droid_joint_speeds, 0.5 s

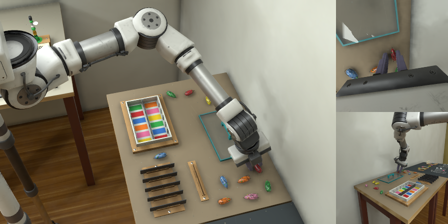R joints -15 95 115 87 104 58 12, 815 -247 21, 33 -4 -94, 94 -3 33, 22. Torso joints 642. Base. Camera 303 -786 1071, 25 60 -76, 93 -38 0

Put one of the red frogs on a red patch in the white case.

[0.18, -0.15, -0.16, -0.60, -0.64, 0.40, 0.69, 0.80, 0.000, 0.000, 0.000, 0.000]
